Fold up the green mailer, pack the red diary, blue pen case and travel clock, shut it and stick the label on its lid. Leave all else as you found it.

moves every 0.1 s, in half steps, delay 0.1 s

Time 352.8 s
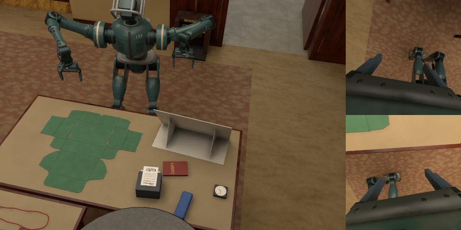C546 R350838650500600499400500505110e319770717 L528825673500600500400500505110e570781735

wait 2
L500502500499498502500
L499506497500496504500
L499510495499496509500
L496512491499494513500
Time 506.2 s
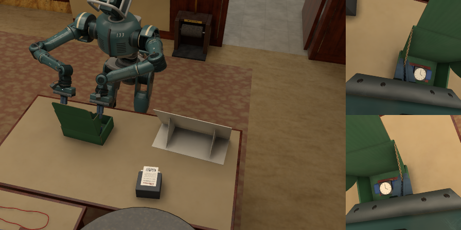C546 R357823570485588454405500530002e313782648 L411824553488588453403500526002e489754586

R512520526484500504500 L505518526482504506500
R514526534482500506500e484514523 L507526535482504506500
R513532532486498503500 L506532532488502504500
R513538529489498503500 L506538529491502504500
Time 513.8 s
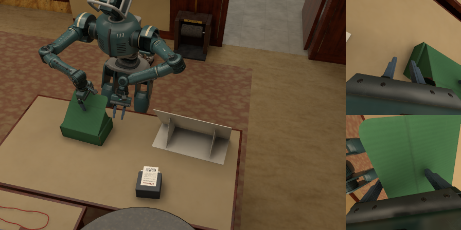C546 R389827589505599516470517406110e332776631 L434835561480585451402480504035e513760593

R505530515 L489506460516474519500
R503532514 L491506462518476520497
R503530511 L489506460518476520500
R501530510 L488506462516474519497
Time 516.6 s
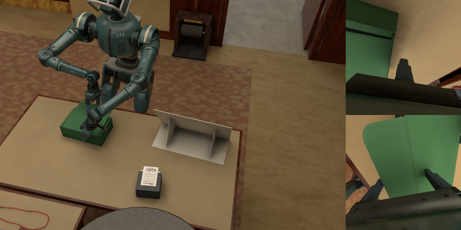C546 R391850593490594468471467410109e327785636 L387853538457590502477491403000e465786587

R499498497511500497500 L507500527
R499496495512500496500 L507498530
R500496493512500496500 L507500527
R496498488508502498500 L504500516
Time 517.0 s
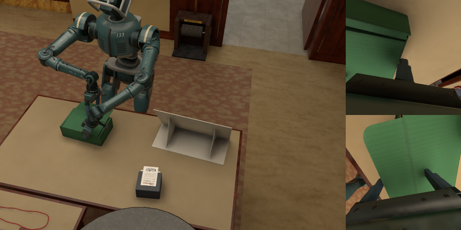C546 R391849592492597475471474408109e327784636 L388853544457590501477490403000e470784585

R495500485 L502502508
R494502480495502501500
R493504477484502504500
R491504476471502508500
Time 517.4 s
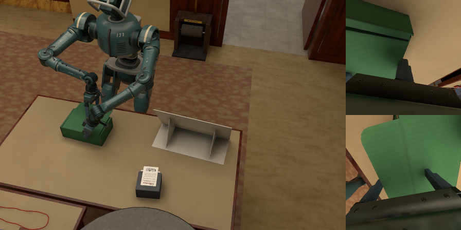C546 R390849591492597476471475408110e328784635 L389853544457590500477489403000e472784585

R491502473466502510500
R490494470466502510500
R491486469471502508500
R494486475481504505500
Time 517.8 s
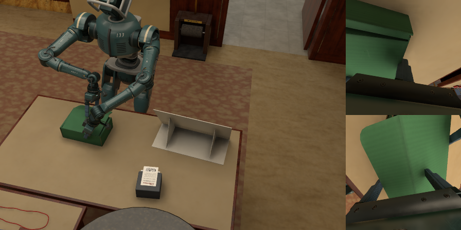C546 R389849588486589456474454415110e328785636 L389853543457590500477489403000e472784585

hold
R497498489
hold
hold
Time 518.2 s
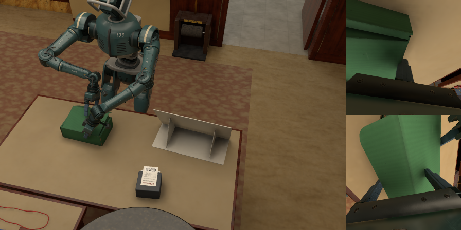C546 R389848586484586452474449418110e328785635 L389853544457590500477489403000e472784585

R494484480501498498500
R491468469501496498495
R489464460502498497500e497472498
R489470460504500498491e500474496
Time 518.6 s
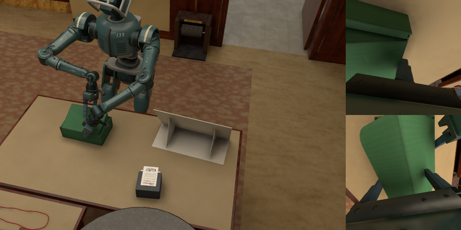C546 R388844583486587453476451416107e327782636 L389853544457590501477490403000e472784585

R487482459508500498500
R489496460512500496496
R490502463516502493500
R491512469519500493500
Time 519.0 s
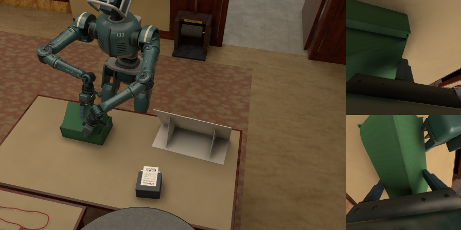C546 R385840575488590459475457413098e328778635 L389852544457590501477490403000e472784585

R495508481512500496500
R498504492
R500500496
hold
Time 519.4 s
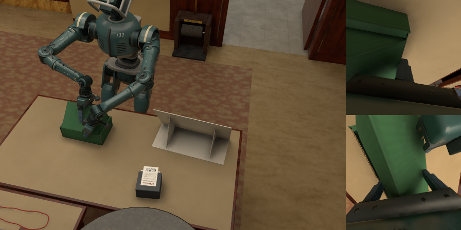C546 R384842572490594466474465410098e329779633 L389852545457590501477490403000e472783585

R499500497500500500500
R498502499508500498500
R497504501516498496500
R497508501519498495500
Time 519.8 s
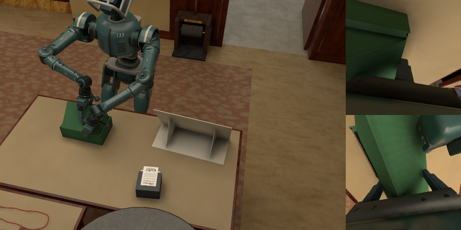C546 R384842572491595470474469409099e330779633 L389852545457590501476490403000e472783585

R496510502520498494500
R498512508519498495500
R500516512516500496503
R501520514519502495500
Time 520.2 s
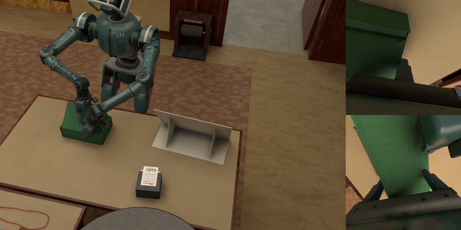C546 R384842572495598480475479405101e331779632 L389852545457590501476490403000e472783585

R501518517522500495506
R503518518522500495500
R502514515522502495500
R502512513522500495500
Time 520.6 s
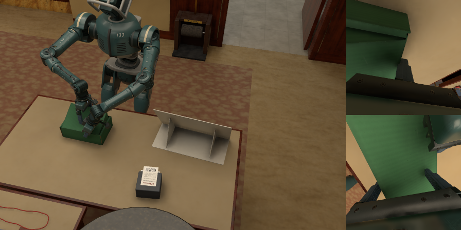C546 R385844575498600492475492404110e333781632 L389853545457590501476490403000e472784585

R501512510519500495500
R501512505519500495500
R501508505518500497490
R501492505507500500500
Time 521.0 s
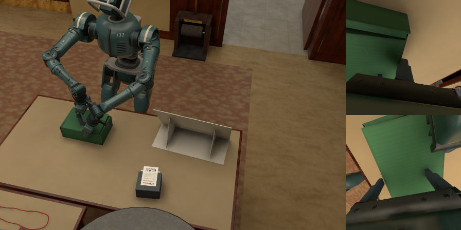C546 R385845576502600506475506403110e336783630 L389853545457590502477490403000e472784585

R500478507496500502478e489480503
R498474492484500504500
R494486480478500505500
R495508481478500505500
